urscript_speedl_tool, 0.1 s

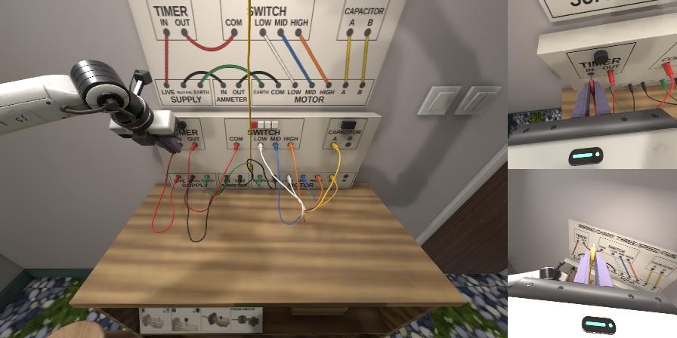R -9 -210 267, -36 31 88, 93 -1 38, 12. L -248 248 468, 0 77 64, 100 -1 1, 12. Base. Head 1 35. Camera 1324, 0 57 82, 100 0 0

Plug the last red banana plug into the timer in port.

speedl(in_tool([0.000, 0.000, 0.000, 0.00, 0.00, 0.00]), a=5) # right
rq_move(255) # right
speedl(in_tool([0.031, 0.001, 0.025, 0.00, 0.00, 0.00]), a=5) # left
rq_move(255) # left
set_base([0.000, 0.000, 0.00])
set_head([0.00, 0.00])
